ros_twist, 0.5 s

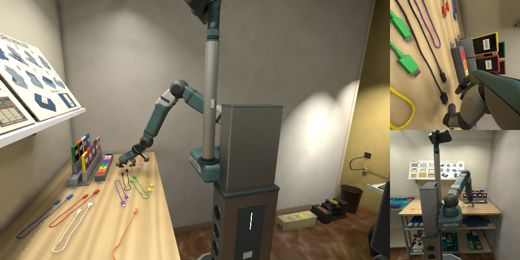R 403 525 26, 55 4 -84, -7 100 0, 16, tips 17 25 106, 17 69 107, 6 44 74. Base. Camera -778 461 501, 93 -30 -20, -30 -95 3

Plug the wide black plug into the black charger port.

twist: {linear: {x: -0.009, y: 0.001, z: -0.046}, angular: {x: 0.01, y: 0.02, z: 0.00}}
gripper: {position: 0.011}
thumb: {thumb_x: 0.001, thumb_y: 0.005, thumb_z: 0.000}
index: {index_x: 0.001, index_y: -0.007, index_z: 0.000}
middle: {middle_x: 0.000, middle_y: 0.000, middle_z: 0.000}
cmd_vel: {linear: {x: 0.000, y: 0.000}, angular: {z: 0.000}}
